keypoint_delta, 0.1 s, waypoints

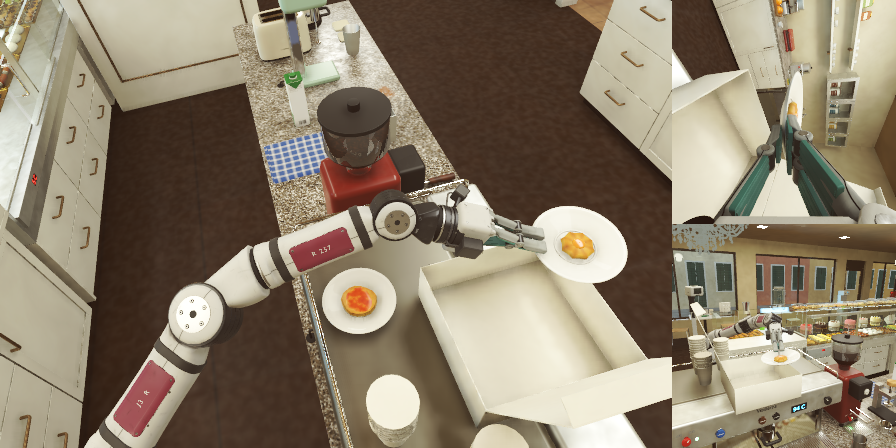R 269 648 456, 95 31 -7, 30 -95 -12, 3. Camera 827, -8 78 63, 99 10 0

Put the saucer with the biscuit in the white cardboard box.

R497511491500494477496503478
